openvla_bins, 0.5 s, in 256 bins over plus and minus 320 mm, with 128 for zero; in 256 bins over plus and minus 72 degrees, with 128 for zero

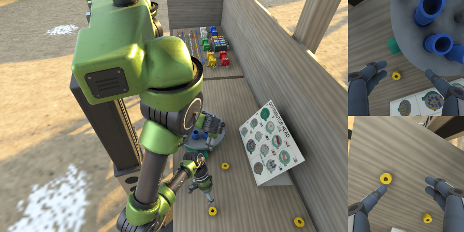R 142 383 943, 8 68 73, -53 -59 61, 80, tips 0 -49 145, 12 48 146, -12 48 146. L 224 150 1099, 6 69 72, 48 -65 59, 79, tips 0 49 145, 12 -48 146, -12 -48 147. Base. Camera 1888, -7 -69 -72

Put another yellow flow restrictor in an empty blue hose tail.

128 128 128 128 128 128 162 128 128 128 128 128 128 128 128 128 152 163 133 128 128 128 161 128 128 128 128 128 128 128 128 128 128 128 128
